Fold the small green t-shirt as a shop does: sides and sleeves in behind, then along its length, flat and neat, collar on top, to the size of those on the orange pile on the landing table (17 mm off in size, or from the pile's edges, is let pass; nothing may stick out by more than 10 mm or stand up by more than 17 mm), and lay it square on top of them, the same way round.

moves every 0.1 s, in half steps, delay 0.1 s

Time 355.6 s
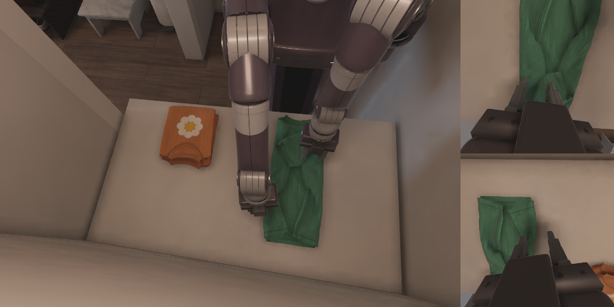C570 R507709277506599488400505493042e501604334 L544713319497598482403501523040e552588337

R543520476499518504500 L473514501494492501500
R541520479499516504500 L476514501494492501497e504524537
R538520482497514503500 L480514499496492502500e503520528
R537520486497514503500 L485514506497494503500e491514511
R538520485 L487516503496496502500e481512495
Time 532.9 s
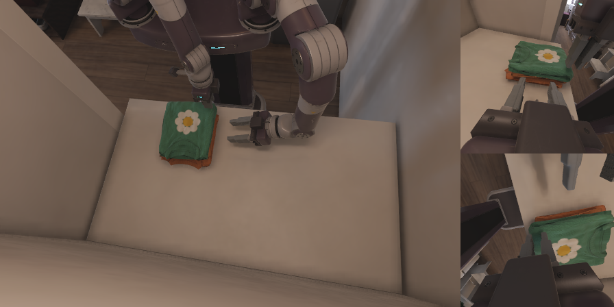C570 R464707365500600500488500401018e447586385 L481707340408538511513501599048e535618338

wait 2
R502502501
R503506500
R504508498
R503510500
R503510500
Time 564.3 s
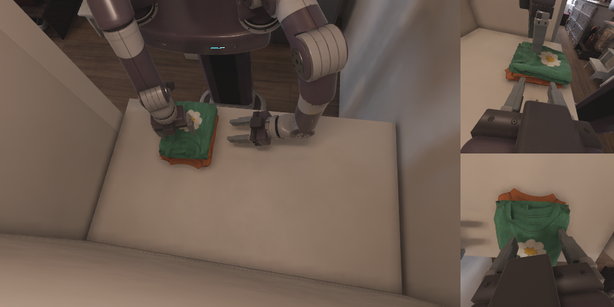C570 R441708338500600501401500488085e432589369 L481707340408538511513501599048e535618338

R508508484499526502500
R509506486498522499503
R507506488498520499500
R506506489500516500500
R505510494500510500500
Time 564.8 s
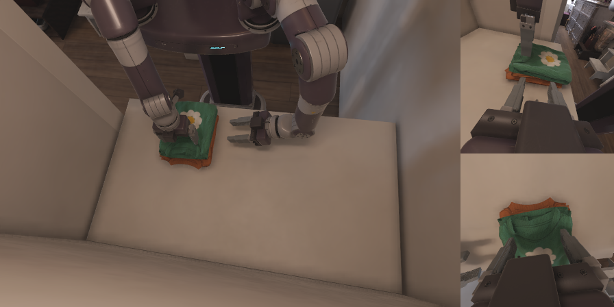C570 R442710333500600500401500510092e433592366 L481707340408538511513501599048e535618338

R503512497
hold
hold
hold
hold
R504504501
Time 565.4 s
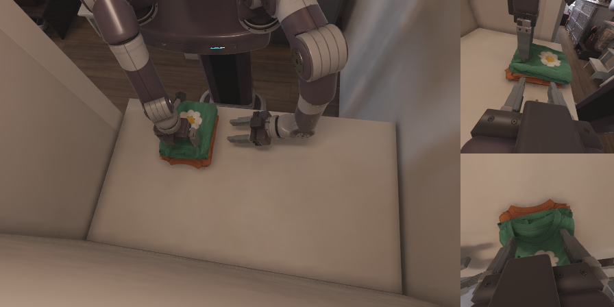C570 R442711332500600500401500513092e433594365 L481707340408538511513501599048e535618338

R504506501
R504506501
R504506501
R504508501500498500500
R504506501
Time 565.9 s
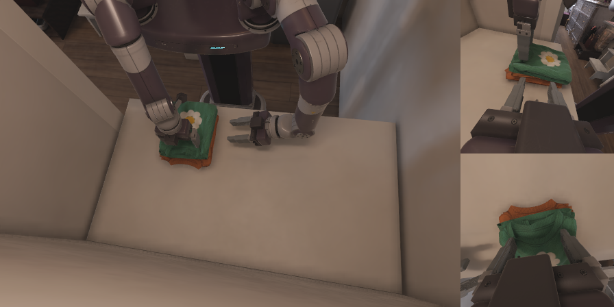C570 R443713332500600500401500512092e434595364 L481707340408538511513501599048e535618338

R503506500
R503506500
R503508500
R502508501
R502508501
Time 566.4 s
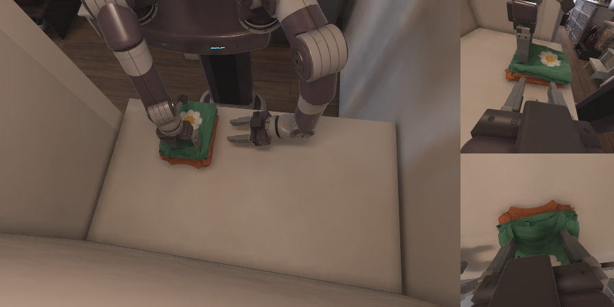C570 R443715332500600500401500512092e434596363 L481707340408538511513501599048e535618338

R502506501
R502506501
R502508501
R503508500
R503506500
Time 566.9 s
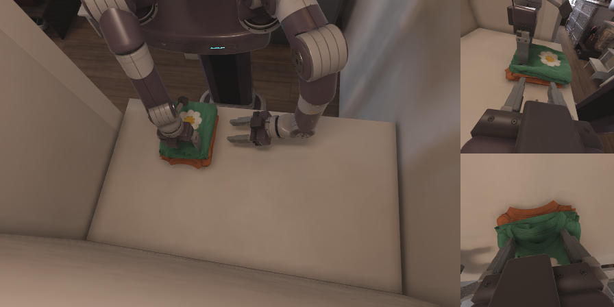C570 R443717332500600500401500512092e434598363 L481707340408538511513501599048e535618338

R503506500
R502508501
R502508501
R501506498
R501506498
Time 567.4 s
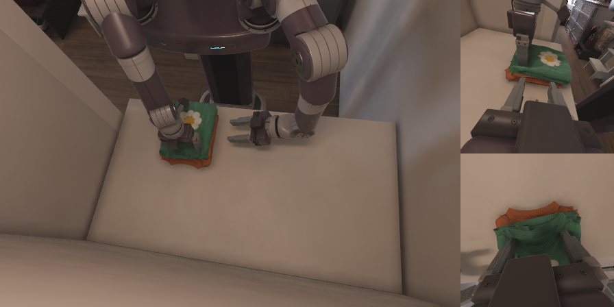C570 R443719332500600500401500512092e434599362 L481707340408538511513501599048e535618338

R501506498
R501506496
R502504494
R502502494
R502500494
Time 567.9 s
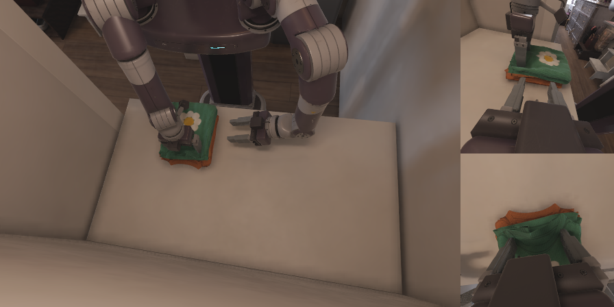C570 R443720330500600501401500512092e434601361 L481707340408538511513501599048e535618338

R501500493
R501500493
hold
hold
hold
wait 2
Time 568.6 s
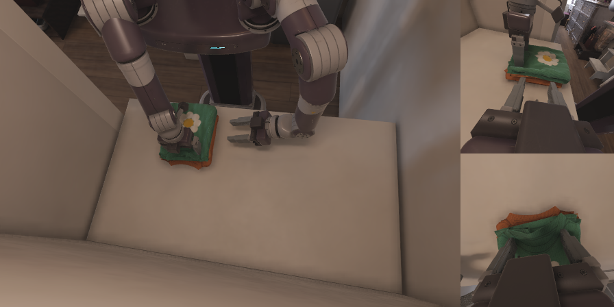C570 R443720329500600500401500512092e434601360 L481707340408538511513501599048e535618338

hold
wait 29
R501504498
R501504498497500500500
R503504497
R503502497
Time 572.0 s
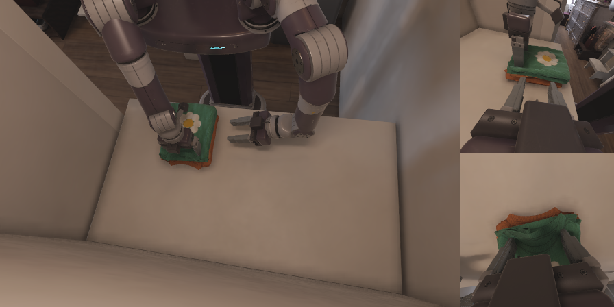C570 R443720329500600500401500512092e434602360 L481707340408538511513501599048e535618338

R501502496
R501502496
R501504496
R501504498
R502504501
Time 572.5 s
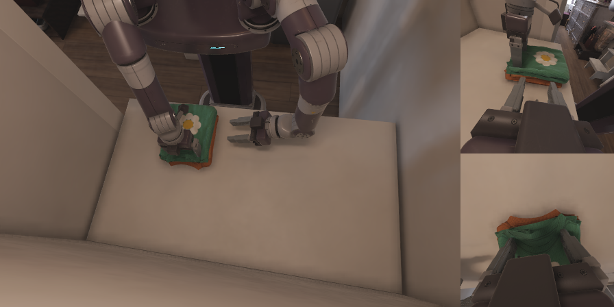C570 R443721327500600499401500512092e434602359 L481707340408538511513501599048e535618338

R502506501
R503508500
R503508500
R502508501
R500508500
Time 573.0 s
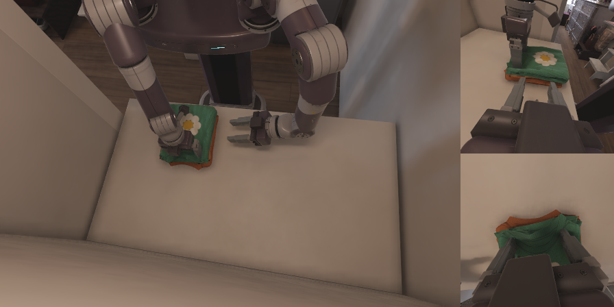C570 R443722327500600499401500512092e434603359 L481707340408538511513501599048e535618338

R500508500
R503508500
R503508500
R503508500
R502508501
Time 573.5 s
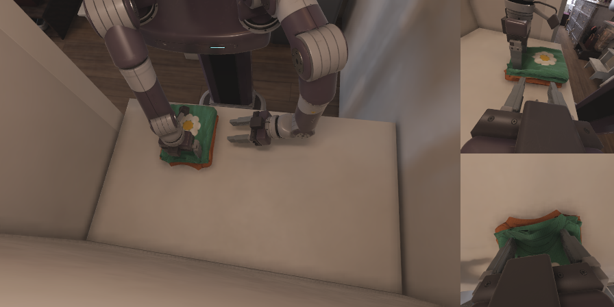C570 R443723327500600499401500512092e434604359 L481707340408538511513501599048e535618338

hold
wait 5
R502500501
R502494501
R501492498500502500500
R501490498
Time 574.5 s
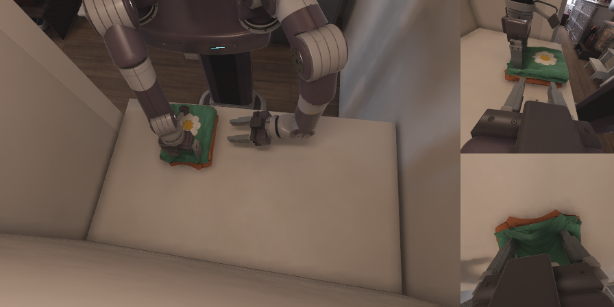C570 R442723327500600499401500512092e434604359 L481707340408538511513501599048e535618338

R502488501
R502484501
R502482501
R502482501501500498500
R502482501
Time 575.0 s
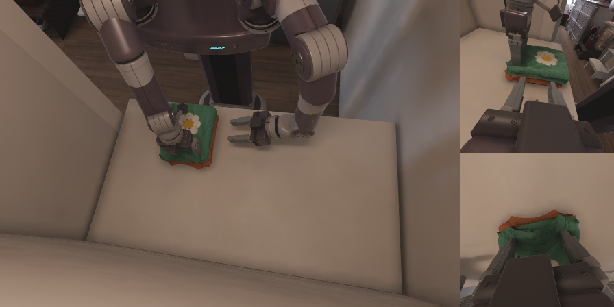C570 R442718327500600500401500513092e433600360 L481707340408538511513501599048e535618338

R502480501
R503480503
R503482503
R503482503
R503482503
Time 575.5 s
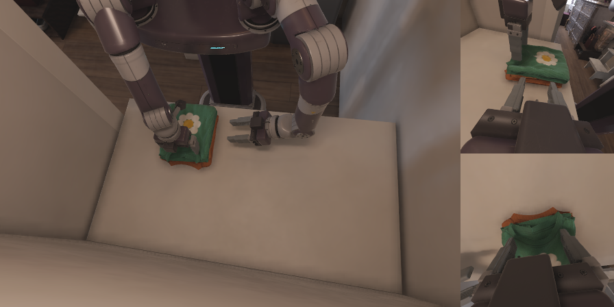C570 R442714327501600500401501513092e433597362 L481707340408538511513501599048e535618338

R502486507
R502486510
R504488511
R504490511
R504492511
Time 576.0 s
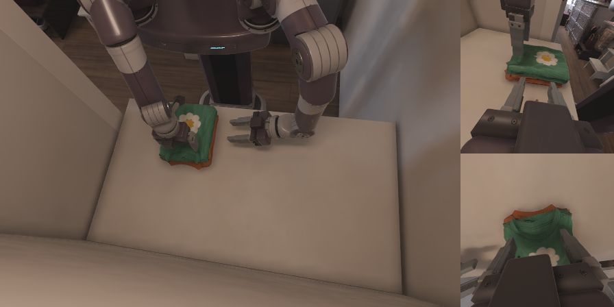C570 R443710329501600500401501513092e432593364 L481707340408538511513501599048e535618338

R502494510
R502496507
hold
hold
hold
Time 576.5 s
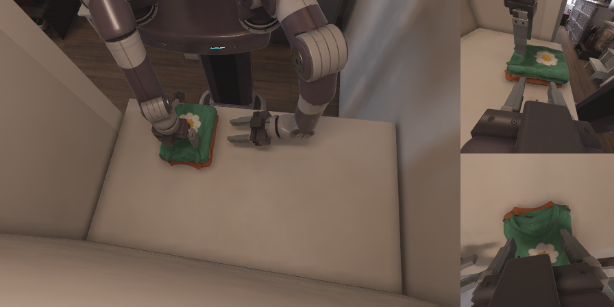C570 R443708331501600500401501513092e432592365 L481707340408538511513501599048e535618338

R506498505499492502500
R509498508499486502496
R511498509500480500500
R512496507502478501496
R514496509502476501496
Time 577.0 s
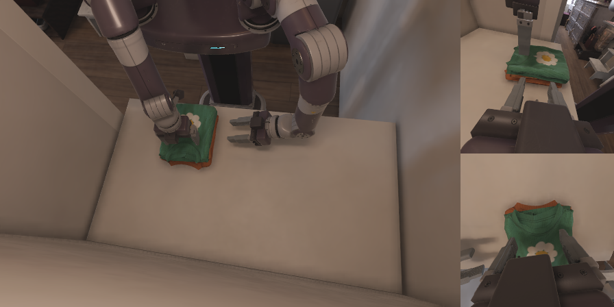C570 R444708332500600500400500501086e433591366 L481707340408538511513501599048e535618338

R514498511500474500496
R515498513500470500496
R515496513500468500496
R515496513500466500496
R515498513500466500496
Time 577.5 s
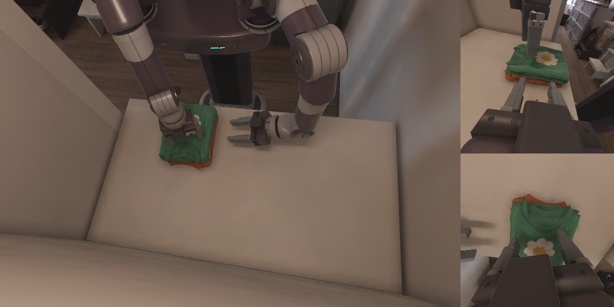C570 R448707334500600500403500475076e435590368 L481707340408538511513501599048e535618338

R517500514499464502496
R517500514499464502496
R519500515500464500496
R519500515500462500496
R517500514500462500496
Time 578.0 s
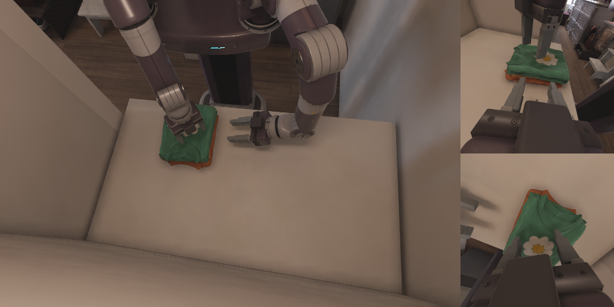C570 R452707338500600500419500441066e438589370 L481707340408538511513501599048e535618338

R517500514502462501496
R517502514502464501496
R518502512500464500496
R515502513500464500496
R515504513500464500496
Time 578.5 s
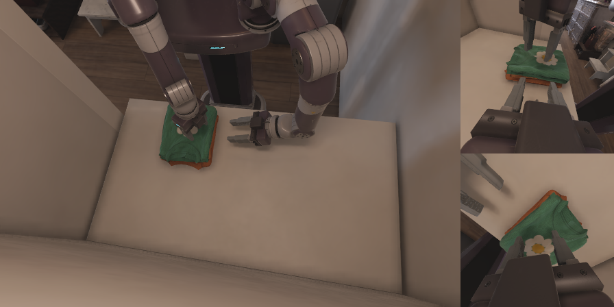C570 R456707341499600500442500419056e441589371 L481707340408538511513501599048e535618338

R515504513500466500496
R515504513500468500496
R515504510500470500496
R514506509500472500496
R511506509500476500496
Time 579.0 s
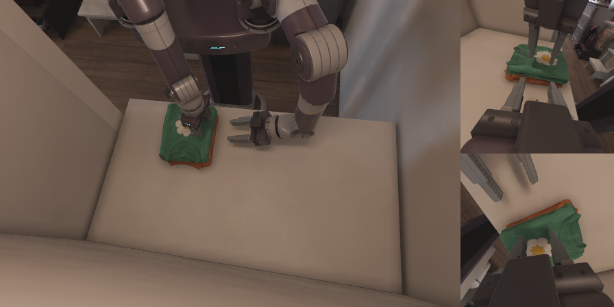C570 R459708344499600500469500405046e443590372 L481707340408538511513501599048e535618338

R511504509500478500496
R509504508500480500496
R508504506500482500496
R506502505500490500496
R505500504500498500496
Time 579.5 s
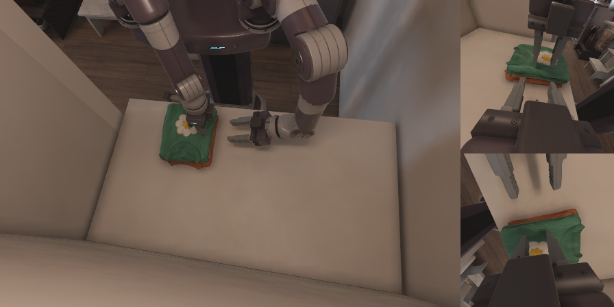C570 R461710345499600500488500401036e445591373 L481707340408538511513501599048e535618338

R503500503500500500496
R502500501
hold
R502502501
R502514501
R502526501
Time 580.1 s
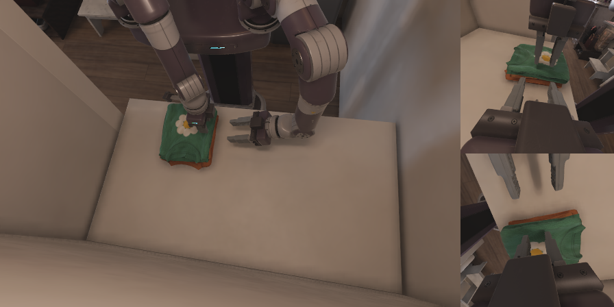C570 R461710346500600500488500401032e445591373 L481707340408538511513501599048e535618338

R502534501498500499500
R502536501
R502538501
R502538501
R502532501
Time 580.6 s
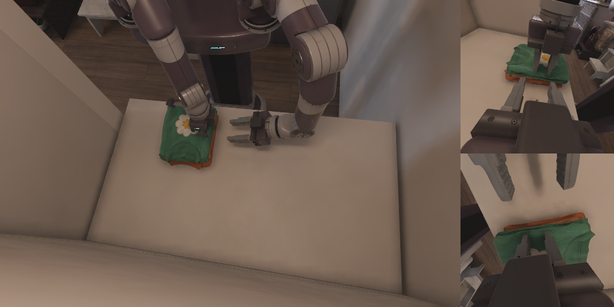C570 R461720346500600500488500401032e447597369 L481707340408538511513501599048e535618338

R503524503
R503518503e497518500 Le497498497
R502514501
R500510503
hold
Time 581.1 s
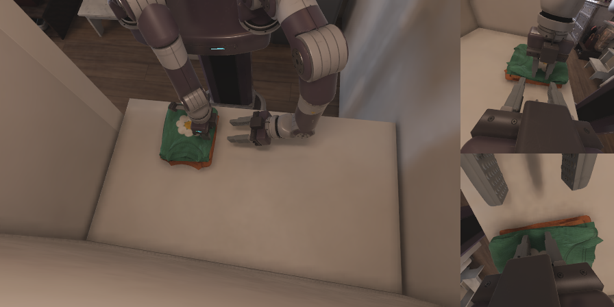C570 R461724345500600500488500401031e447602368 L481707340408538511512501599048e535618338

hold
R500504503
R500494503
R500482503
R502468504
R503456503
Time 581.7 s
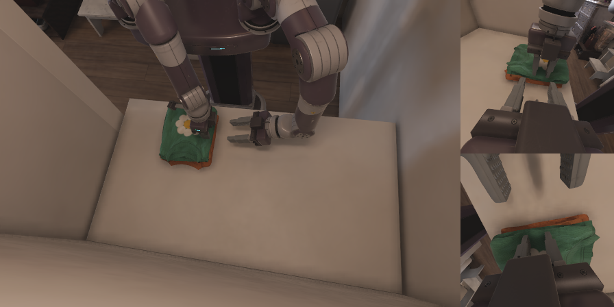C570 R461721346500600500488500401032e447601369 L481707340408538511513501599048e535618338

R502452501
R497454500
R472466506
R446480510
R431494511
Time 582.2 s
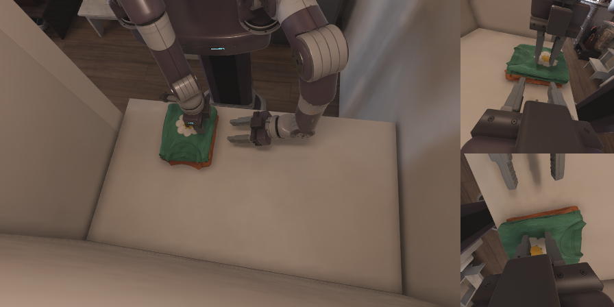C570 R457710346500600500488500401032e443591373 L481707340408538511513501599048e535618338

R433502510
R454514506
R479524504
R496532502
R502536501
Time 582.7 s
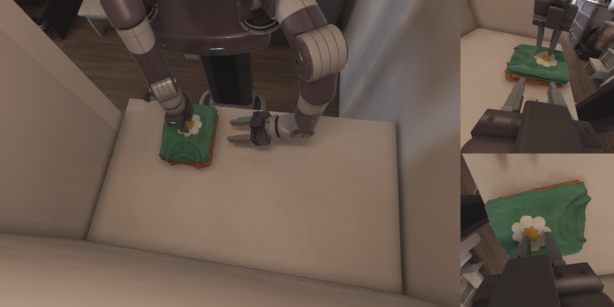C570 R444713348501600500488500401032e435590372 L481707340408538511513501599048e535618338

R502536501
R502532501
R502526501
R502522501
R502518501
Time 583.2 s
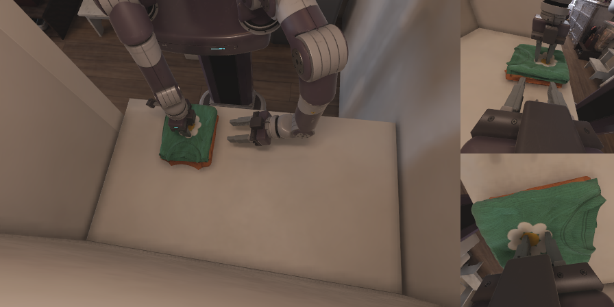C570 R444722348500600500488500401032e437598368 L481707340408538511513501599048e535618338

R502514504
R502512504
hold
hold
R500506503
R500496503
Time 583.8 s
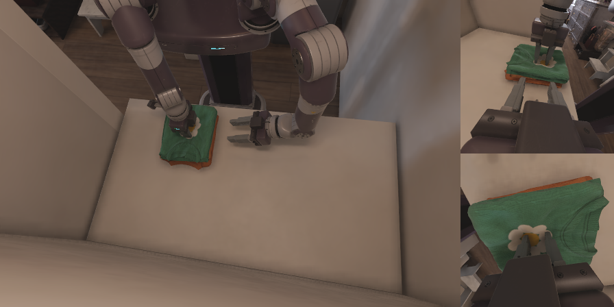C570 R444723347500600499488499401031e437599367 L481707340408538511513501599048e535618338

R502484504
R502470504
R502456501
R502454501
R497460503
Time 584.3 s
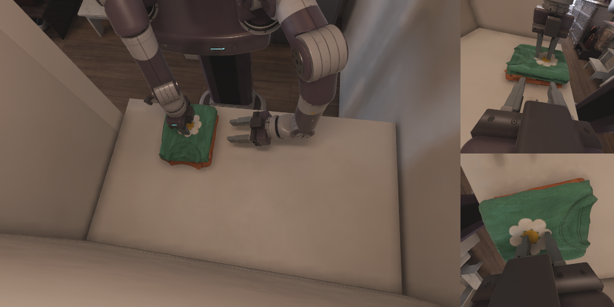C570 R444715348500600499488500401032e436594370 L481707340408538511513501599048e535618338

R472472506
R444482508
R429492511
R429502511
R452514508
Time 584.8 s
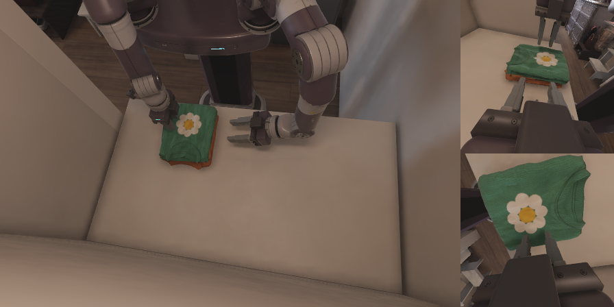C570 R432710349501600500488500401032e428587373 L481707340408538511513501599048e535618338

R479524504
R496532502
R502536501
R502538501
R502536501
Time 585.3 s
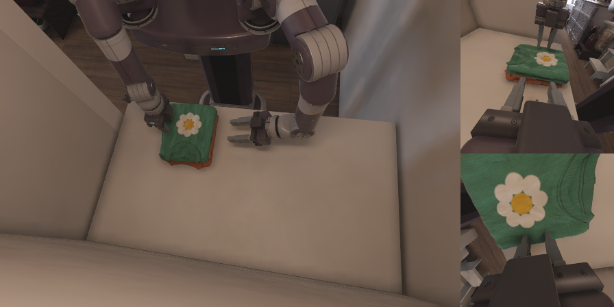C570 R427717350501600500488500401032e424592369 L481707340408538511512501599048e535618338

R502530501
R502524501
R503518503
R503516503
hold
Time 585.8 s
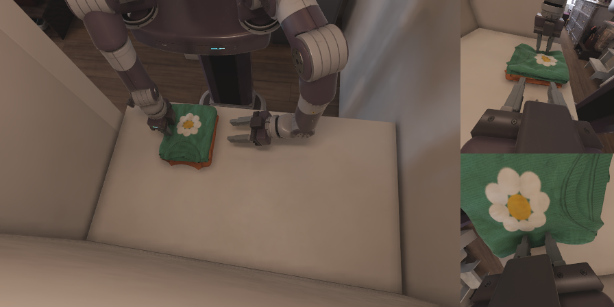C570 R427723350501600500488500401031e425598365 L481707340408538511513501599048e535618338

hold
R500512503
R500510503
R500500503
R502486501
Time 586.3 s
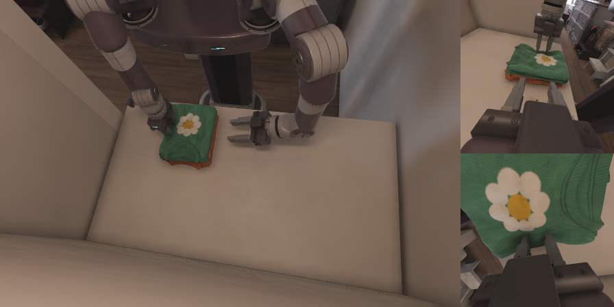C570 R427723350501600500488500401031e425598365 L481707340408538511513501599048e535618338

R502470501
R503458503
R503452503
R503454503499500502497
R501464506
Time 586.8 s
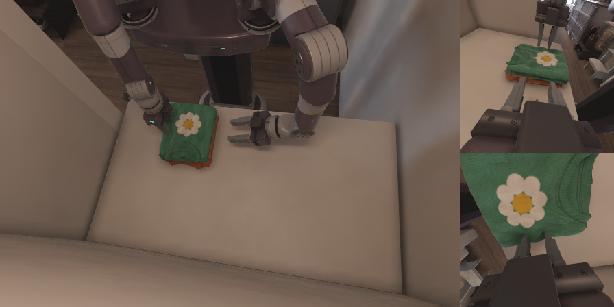C570 R427713350500600499488500401032e424591370 L481707340408538511513501599048e535618338

R501476508502500501500
R502488507
hold
hold
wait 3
R509500502
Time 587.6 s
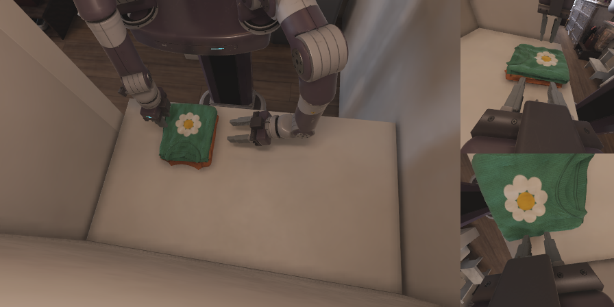C570 R427709351500600500488500401029e424586374 L481707340408538511513501599048e535618338

R513500503
R517500504
R519500505
R521500506
R521500506
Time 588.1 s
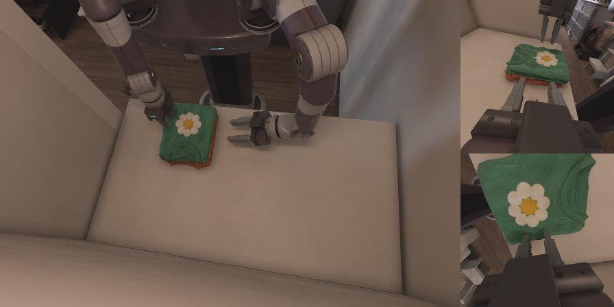C570 R430709352500600500488500401029e426586374 L481707340408538511513501599048e535618338

R523500506
R526500506
R528500507
R528500507
R531500510
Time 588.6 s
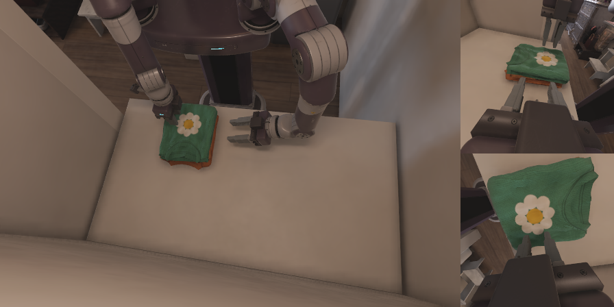C570 R436709353499600500488500401029e430586375 L481707340408538511513501599048e535618338

R532502511501502498500
R534504509
R535506508
R534508509
R529508508
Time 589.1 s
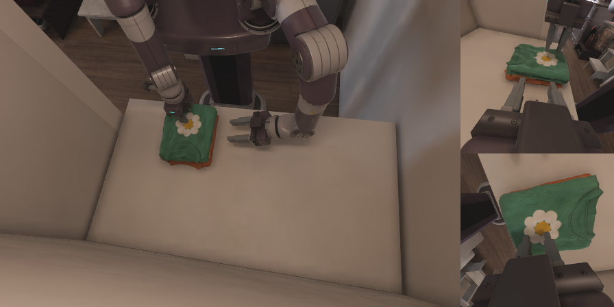C570 R445710355500600500487500401029e435587376 L481707340408538511513501599048e535618338

R519510505
R512514502
R507520501
R506524499
R503528500
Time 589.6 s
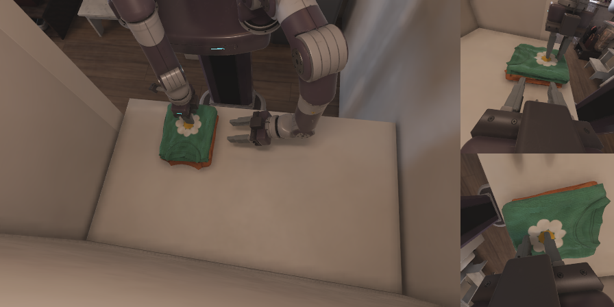C570 R448715356500600500487500401029e439591374 L481707340408538511513501599048e535618338

R503526500
R503524500
R503522500
R503520500
R502518501
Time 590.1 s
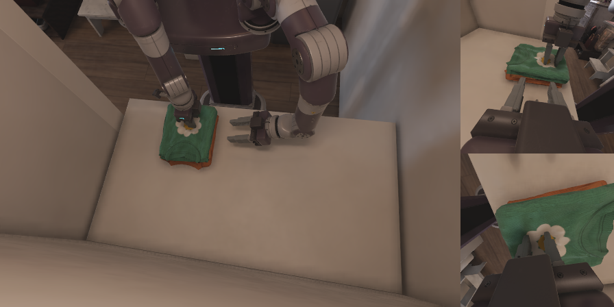C570 R448721355500600500487500401029e441596371 L481707340408538511513501599048e535618338

R503514500
R503512500
R502510501
hold
hold
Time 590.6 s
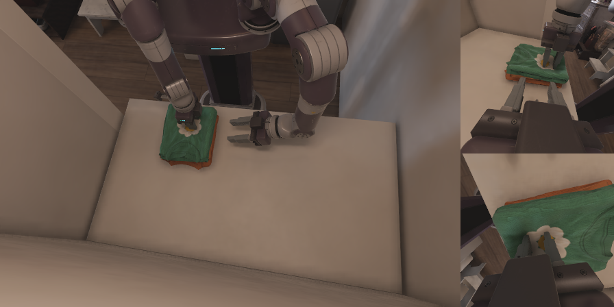C570 R448723355500600500487500401029e441599370 L481707340408538511513501599048e535618338

hold
R500506503
R500508503
R502510501
hold
R503508503
R502510504
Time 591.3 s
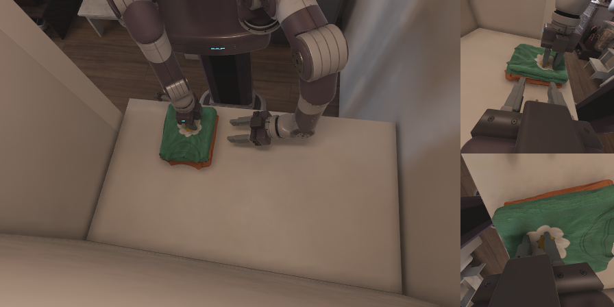C570 R448724355500600500487500401029e441599370 L481707340408538511513501599048e535618338

R500510503
hold
hold
R500510503
R500512503
hold
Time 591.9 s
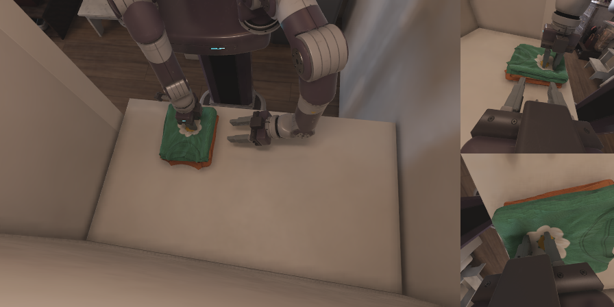C570 R448724355500600500487500401029e441599370 L481707340408538511513501599048e535618338

hold
hold
hold
hold
R502512501
hold
hold
hold
hold
hold
hold
hold
hold
hold
hold
R500512503
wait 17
R502496501
R500492503
R500494503
R502492504499498502500
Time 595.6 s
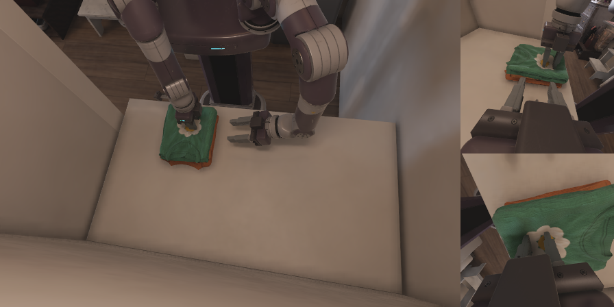C570 R448723355500600500487500401029e441598370 L481707340408538511513501599048e535618338

R503488503
R502486501
R502482501
R502482501
R503480503
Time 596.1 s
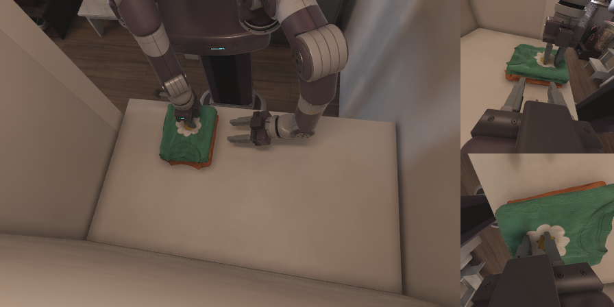C570 R448719355500600499488499401029e440594372 L481707340408538511513501599048e535618338

R503480503502498501500
R502482501
R503482500
R502482501
R503482503
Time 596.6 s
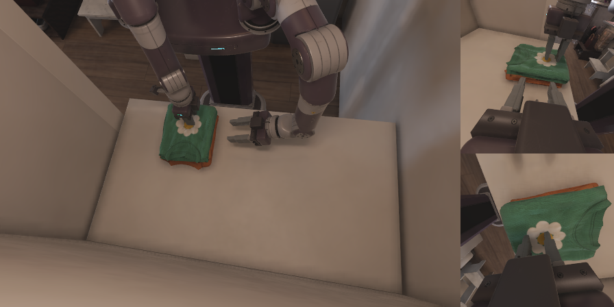C570 R448714355500600500489500401029e439591374 L481707340408538511513501599048e535618338

R503484503
R502486501
R503488500
R503492500
R502496501
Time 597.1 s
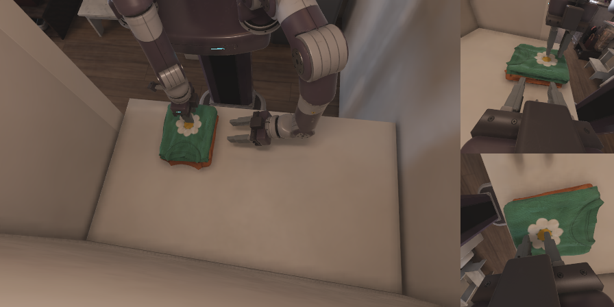C570 R448710355500600500489500401029e438587376 L481707340408538511513501599048e535618338

hold
hold
hold
R503496503500502500503 L506496502500500497500
R502490501500502500506 L510492503498500496503
R500484503 L512490505499500494500
